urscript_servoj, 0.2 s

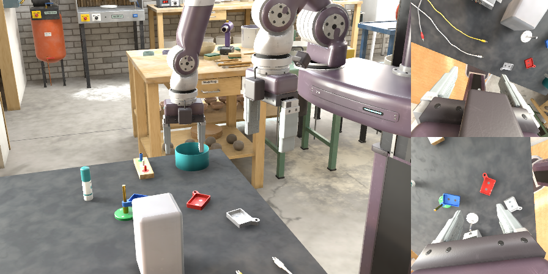R joints 13 36 23 102 -3 18 -77, 419 -277 182, 0 -2 -100, -92 39 -1, 74. L joints -21 19 18 103 0 40 21, 411 51 320, 0 0 -100, 0 -100 0, 94. Torso joints 825. Base. Camera 911 681 633, -47 -81 -37, -86 50 -1
servoj([0.2314, 0.6280, 0.4081, 1.7811, -0.0515, 0.3169, -1.3482]) # right
rq_move(54) # right
servoj([-0.3743, 0.3277, 0.3147, 1.7999, -0.0009, 0.6986, 0.3749]) # left
rq_move(0) # left
set_torso([0.825])
set_base([0.000, 0.000, 0.0000])

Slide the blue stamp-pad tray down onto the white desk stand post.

servoj([0.2372, 0.7253, 0.3995, 1.6935, -0.0530, 0.2953, -1.6664]) # right
servoj([-0.3744, 0.3282, 0.3145, 1.7994, -0.0007, 0.7000, 0.3749]) # left
set_base([0.000, 0.000, 0.0004])
